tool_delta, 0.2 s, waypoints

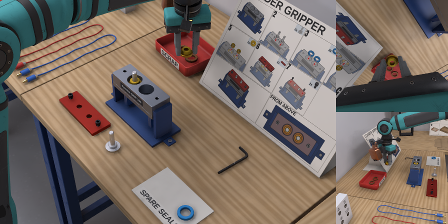R 47 848 1102, 0 100 0, -99 0 -16, 33. Camera 956, 0 70 72, 100 0 0

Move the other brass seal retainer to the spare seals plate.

R558523474500501500490
